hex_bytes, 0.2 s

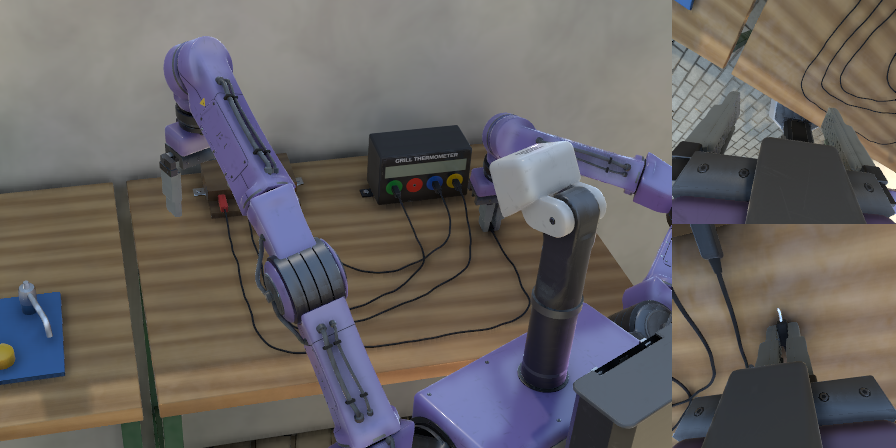R 317 1211 1677, -4 98 17, 97 0 24, 11. L -169 943 1360, 0 100 0, 80 0 61, 94. Base. Camera 1227, 2 59 81, 100 -3 0

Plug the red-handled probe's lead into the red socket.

8197E57BD800800800FFF800800800800800800000800800800
